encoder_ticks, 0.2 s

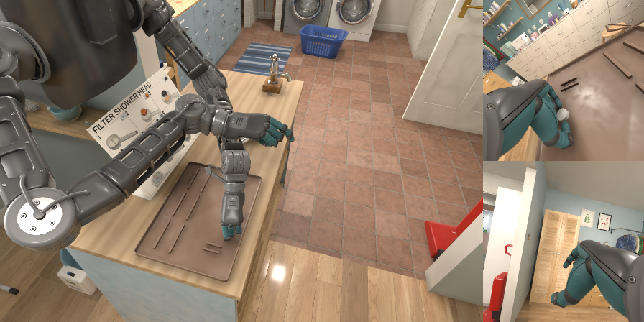R joints 54 34 -75 118 -14 -70 103, 573 0 326, 61 39 -69, 78 -20 59, 38, tips 15 10 124, 15 83 125, 6 44 74, -10 40 66. L joints 35 11 -66 74 50 -46 -21, 471 -94 0, 0 -2 -100, -34 94 -2, 20, tips 17 -22 106, 17 -72 107, 6 -43 74, -10 -40 66. Torso joints 589. Base. Camera 696 -547 784, -27 67 -69, 93 38 0
2663,2435,1191,3394,1890,1254,3224,38,15,10,124,15,83,125,6,44,74,-10,40,66,2447,2177,1294,2895,2613,1524,1807,20,17,-22,106,17,-72,107,6,-43,74,-10,-40,66,589,0,0,2048

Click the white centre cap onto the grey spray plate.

2663,2435,1191,3394,1890,1253,3224,38,15,10,124,15,84,125,6,44,74,-10,40,66,2447,2178,1294,2895,2613,1524,1806,17,17,-25,107,17,-69,108,6,-43,74,-10,-40,66,589,0,0,2048
